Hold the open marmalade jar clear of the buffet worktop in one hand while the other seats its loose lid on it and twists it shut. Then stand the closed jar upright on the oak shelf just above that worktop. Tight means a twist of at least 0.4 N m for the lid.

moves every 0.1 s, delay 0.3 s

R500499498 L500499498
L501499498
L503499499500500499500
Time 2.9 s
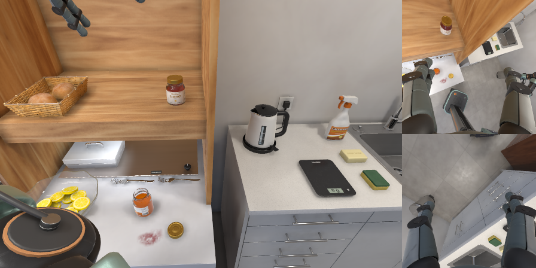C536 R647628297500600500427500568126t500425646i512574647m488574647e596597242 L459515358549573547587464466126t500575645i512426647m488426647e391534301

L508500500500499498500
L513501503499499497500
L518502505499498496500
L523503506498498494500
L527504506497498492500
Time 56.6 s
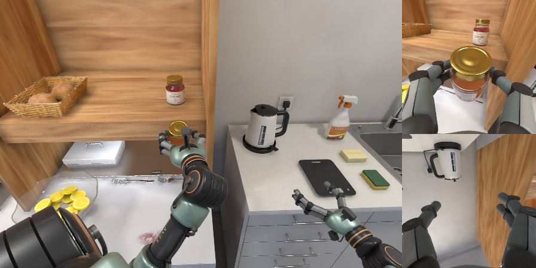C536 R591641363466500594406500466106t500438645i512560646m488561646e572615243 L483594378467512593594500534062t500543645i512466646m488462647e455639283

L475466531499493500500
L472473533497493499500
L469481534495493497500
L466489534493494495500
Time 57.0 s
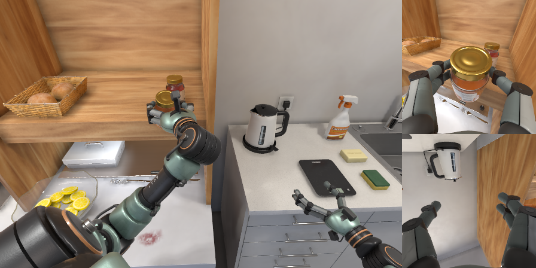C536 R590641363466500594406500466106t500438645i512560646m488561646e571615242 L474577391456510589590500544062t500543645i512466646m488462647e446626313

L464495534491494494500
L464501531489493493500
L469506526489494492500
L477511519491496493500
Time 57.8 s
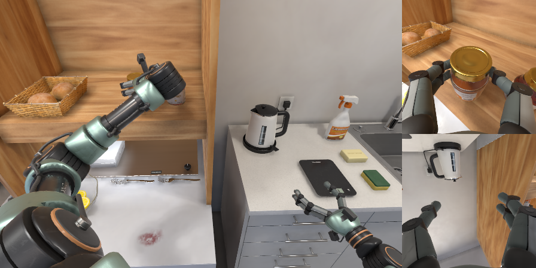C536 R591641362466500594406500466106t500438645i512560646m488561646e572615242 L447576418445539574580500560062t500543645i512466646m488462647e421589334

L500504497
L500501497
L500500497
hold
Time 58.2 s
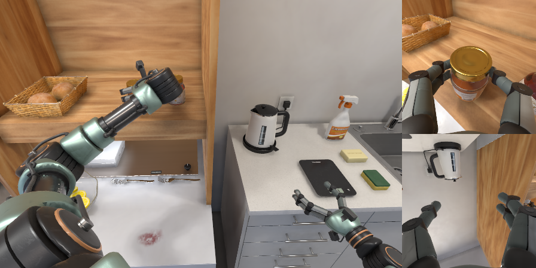C536 R591641362466500594406500466106t500438645i512560646m488561646e572615242 L446582420445540573580500560062t500543645i512466646m488462647e419588333

hold
L500500497t500486499i500510499m500513498
Lt500499500i500500501m500500501
L499500497t500501500i500498500m500498500
Lt500502500i500497500m500497500
Lt500502500i500496500m500496500
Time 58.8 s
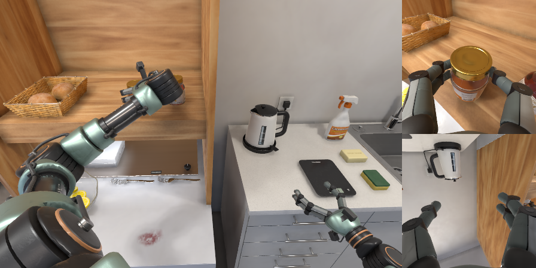C536 R591641362466500594406500466106t500438645i512560646m488561646e572615242 L446582420445540573580500560062t500544645i512466646m488462647e419589333

Lt500507500i500488500m500492500
Lt500510500i500486500m500491500
Lt500506500
Lt500499500
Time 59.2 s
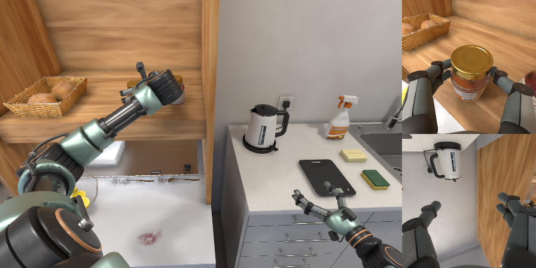C536 R591641363466500594406500466106t500438645i512560646m488561646e572615242 L446583420445540573580500560069t500547645i512463647m488459647e418588333

Lt500497500
L501498496
L503497493501500501500
L508494487503500502500
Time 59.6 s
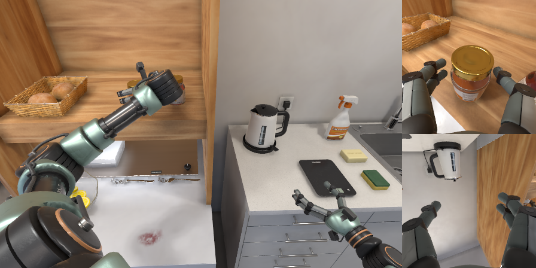C536 R591641363466500594406500466106t500438645i512560646m488561646e572615242 L446583420445540573580500560087t500554646i512450647m488451647e419588333

L513492480505500503500
L518491473507500505500
L522490469509500507500
L524490466511500509500
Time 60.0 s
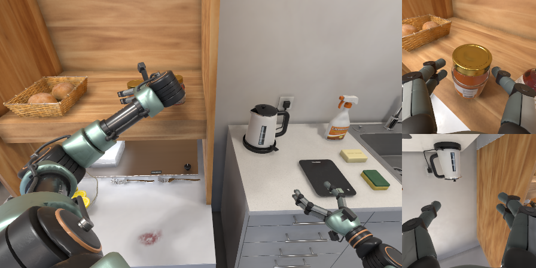C536 R591641362466500594406500466106t500438645i512560646m488561646e572615242 L448582417445538574580500560085t500552645i512450647m488450647e420590333

L525491465512500510500
L521493469511500509500
L513494478508499506500
L506496487505499503500
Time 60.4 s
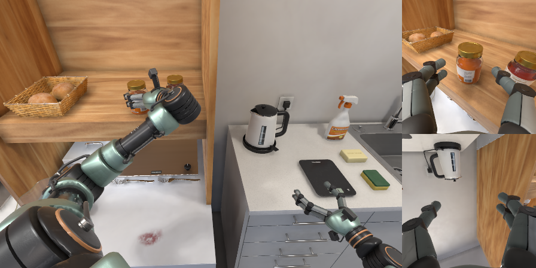C536 R591641363466500594406500466106t500438645i512560646m488561646e572615242 L457578405442523578580500560085t500552645i512450647m488450647e430605330

L502498494
L500499498501500501500
hold
hold
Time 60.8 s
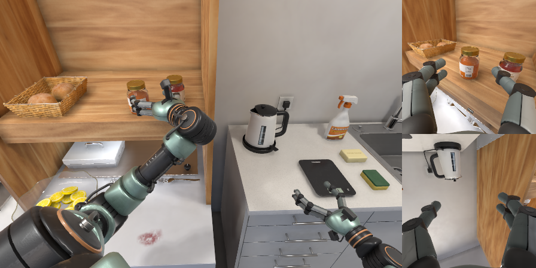C536 R590641363466500594406500466106t500438645i512560646m488561646e571615243 L464575396440508580580500560085t500552645i512450647m488450647e441619322

hold
hold
hold
L500499499
hold
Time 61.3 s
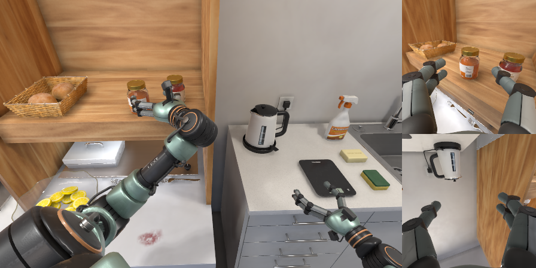C536 R590641363466500594406500466106t500438645i512560646m488561646e571615242 L464576396440507580580500560085t500552645i512450647m488450647e442619321

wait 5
L500498498
hold
hold
hold
hold
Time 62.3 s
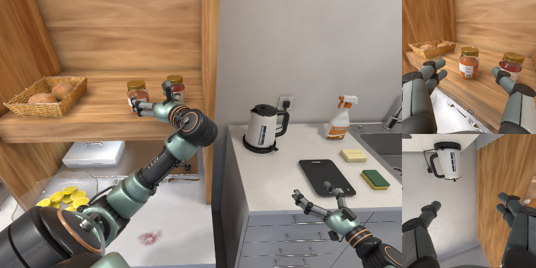C536 R591641363466500594406500466106t500438645i512560646m488561646e572615242 L464576396440507580580500560085t500552645i512450647m488450647e442620322

hold
hold
hold
hold
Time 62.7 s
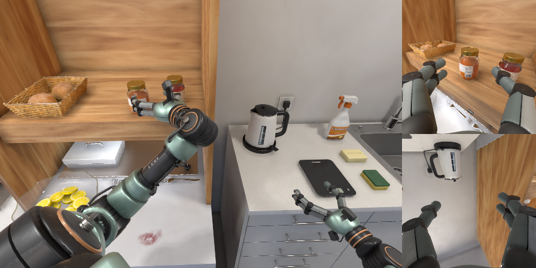C536 R591641363466500594406500466106t500438645i512560646m488561646e572615242 L464575396440507580580500560085t500552645i512450647m488450647e442620322

hold
hold
hold
hold
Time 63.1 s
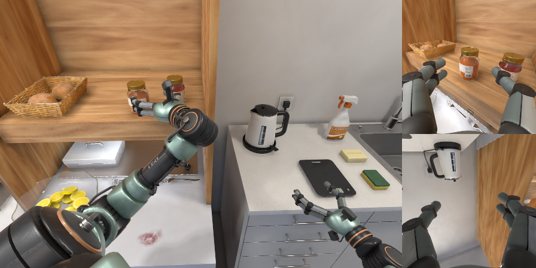C536 R591641363466500594406500466106t500438645i512560646m488561646e572615242 L464575396440507580580500560085t500552645i512450647m488450647e442620322

done
